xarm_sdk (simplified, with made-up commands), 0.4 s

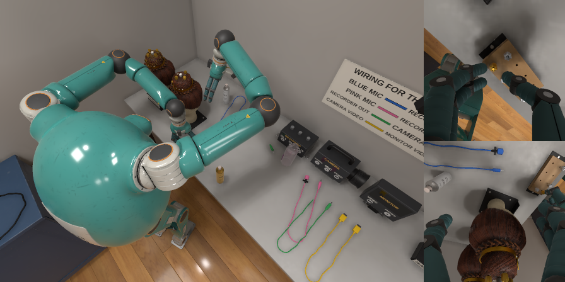R 496 -147 281, -1 20 -98, -100 -6 0, 122, tips 0 -70 145, 12 69 146, -12 70 146. L 296 -78 85, 0 0 -100, 40 -92 0, 20, tips 0 19 145, 12 -18 147, -12 -18 147. Base. Camera -142 -478 948, 48 27 -84, 44 -90 -4
right.set_servo_cartesian([496.3, -147.2, 280.5, -179.9, 11.7, -86.5])
right.set_gripper_position(823)
right.move_thumb(0.0, -70.1, 145.2)
right.move_index(11.5, 68.6, 146.5)
right.move_middle(-11.5, 69.5, 146.5)
left.set_servo_cartesian([296.5, -78.2, 84.5, 180.0, 0.1, 23.7])
left.set_gripper_position(137)
left.move_thumb(0.0, 19.4, 145.4)
left.move_index(11.5, -18.1, 146.6)
left.move_middle(-11.5, -18.1, 146.6)
base.move(0.0, 0.0, 0.0)

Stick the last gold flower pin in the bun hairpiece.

right.set_servo_cartesian([496.3, -147.0, 280.5, -180.0, 11.7, -86.5])
right.set_gripper_position(824)
right.move_thumb(0.0, -69.5, 145.2)
right.move_index(11.5, 68.7, 146.4)
right.move_middle(-11.5, 69.7, 146.5)
left.set_servo_cartesian([295.4, -79.0, 75.1, 179.7, 0.1, 23.6])
left.set_gripper_position(136)
left.move_thumb(0.0, 20.1, 146.2)
left.move_index(11.5, -18.0, 146.7)
left.move_middle(-11.5, -18.4, 146.4)
base.move(0.0, -0.2, 0.0)
